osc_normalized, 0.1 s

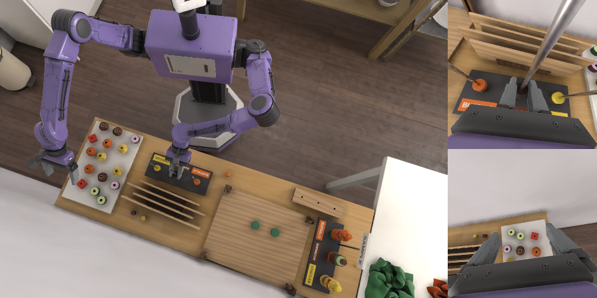R 631 -403 253, 60 -12 -79, -20 -98 0, 94. L 553 -24 79, 70 -14 -70, -20 -98 0, 26. Base. Camera 701 207 1303, -23 -3 -97, -12 99 0

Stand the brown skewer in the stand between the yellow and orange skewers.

[0.000, 0.000, 0.000, 0.000, 0.000, 0.000, -1.00, 0.000, 0.000, -0.016, 0.000, 0.000, 0.000, 0.58, 0.000, 0.000, 0.000]
